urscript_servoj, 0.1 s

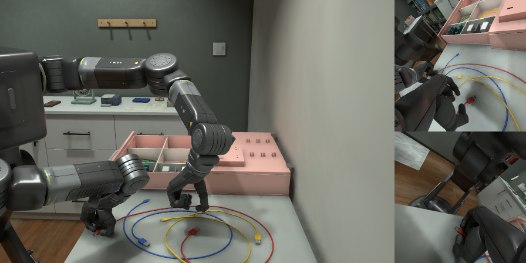R joints 69 -7 -95 67 -75 92 70, 298 101 795, -2 0 -100, -100 -7 2, 7, tips 18 31 106, 18 63 107, 6 44 74, -10 40 66, -22 39 60. L joints 95 27 -116 65 -63 90 30, 506 230 864, 21 -1 -98, 98 -4 21, 11, tips 18 -29 107, 18 -65 108, 6 -43 74, -10 -40 66, -22 -39 60. Torso joints 297. Base. Camera 926 -402 1324, -52 80 -31, 84 54 0
servoj([1.2077, -0.1246, -1.6524, 1.1709, -1.3015, 1.6055, 1.2296]) # right
rq_move(235) # right
set_thumb([0.018, 0.031, 0.106]) # right
set_index([0.018, 0.063, 0.107]) # right
set_middle([0.006, 0.044, 0.074]) # right
set_ring([-0.010, 0.040, 0.066]) # right
set_little([-0.022, 0.039, 0.060]) # right
servoj([1.6602, 0.4702, -2.0311, 1.1297, -1.1044, 1.5766, 0.5230]) # left
rq_move(226) # left
set_thumb([0.018, -0.029, 0.107]) # left
set_index([0.018, -0.065, 0.108]) # left
set_middle([0.006, -0.043, 0.074]) # left
set_ring([-0.010, -0.040, 0.066]) # left
set_little([-0.022, -0.039, 0.060]) # left
set_torso([0.297])
set_base([0.000, 0.000, 0.0000])

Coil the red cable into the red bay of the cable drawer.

servoj([1.2055, -0.1252, -1.6545, 1.1683, -1.3037, 1.6035, 1.2270]) # right
rq_move(250) # right
set_thumb([0.018, 0.035, 0.107]) # right
set_index([0.019, 0.059, 0.108]) # right
set_thumb([0.018, -0.028, 0.107]) # left
set_middle([0.006, -0.044, 0.073]) # left
set_base([0.000, 0.000, -0.0004])
